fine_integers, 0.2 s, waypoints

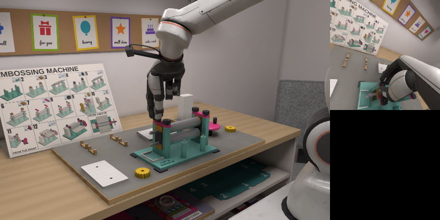R 539 96 158, 3 0 -100, 88 -48 3, 13, tips 20 50 176, 34 85 178, 8 84 177, -14 58 86, -30 57 77. Base. Camera -160 634 415, 75 -61 -27, -63 -78 2
53874,9606,15778,26865,15942,311,1321,2033,4991,17577,3390,8474,17820,827,8409,17739,-1384,5752,8572,-2989,5716,7727,0,0,0

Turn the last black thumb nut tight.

53928,9677,15814,28946,11657,252,0,2333,7091,16877,3190,7174,17420,827,7309,17339,-1384,5852,8172,-2976,5793,7498,2,-26,-7
